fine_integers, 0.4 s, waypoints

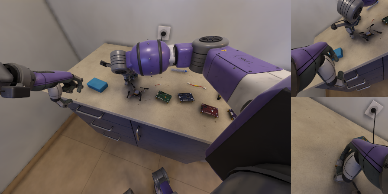R 610 -150 797, 10 9 -99, 66 -76 0, 12, tips 17 27 106, 18 66 107, 6 43 75, -10 41 66. L 492 90 912, 0 0 -100, -78 63 0, 20, tips 17 -22 106, 17 -71 107, 6 -43 74, -10 -40 66. Camera 183 -35 1190, 55 -29 -78, -46 -89 0
61016,-15022,79707,-28910,-10789,-2016,1222,1703,2749,10620,1781,6604,10724,617,4337,7458,-975,4062,6636,49234,8979,91248,13496,-28344,56,2016,1676,-2232,10626,1693,-7149,10749,642,-4349,7413,-998,-4021,6581

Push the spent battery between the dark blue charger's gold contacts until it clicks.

61086,-15079,82891,-28961,-10672,-2023,1003,1748,2874,10548,1760,6217,10652,619,4333,7253,-975,4062,6536,49232,8981,91254,13494,-28345,58,2016,1685,-2251,10628,1688,-7230,10755,571,-4340,7420,-1001,-4052,6544
